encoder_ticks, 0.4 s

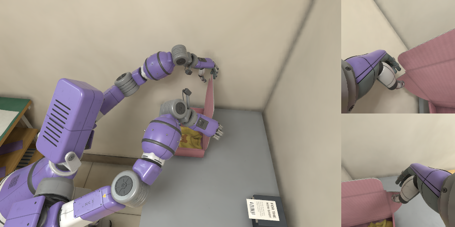R joints 150 -4 -82 57 63 -83 106, 679 129 274, 33 44 -84, 82 -57 3, 35, tips 15 22 124, 21 72 125, 4 71 125, -13 72 122. L joints 141 48 -65 55 58 -72 17, 720 443 270, 28 10 -96, -92 -25 -29, 33, tips 15 -23 124, 21 -71 126, 4 -71 125, -13 -72 122. Torso joints 241. Base. Camera 480 -444 1002, 4 67 -74, 100 -5 1
3759,2005,1115,2700,2764,1100,3260,35,15,22,124,21,72,125,4,71,125,-13,72,122,3650,2592,1307,2674,2711,1227,2246,33,15,-23,124,21,-71,126,4,-71,125,-13,-72,122,241,0,0,2048

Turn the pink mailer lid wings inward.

3738,2012,1077,2744,2759,1122,3310,34,15,22,124,21,71,125,4,71,125,-13,73,122,3606,2623,1307,2728,2707,1251,2278,33,15,-24,124,21,-71,126,4,-70,125,-13,-71,122,241,0,0,2048
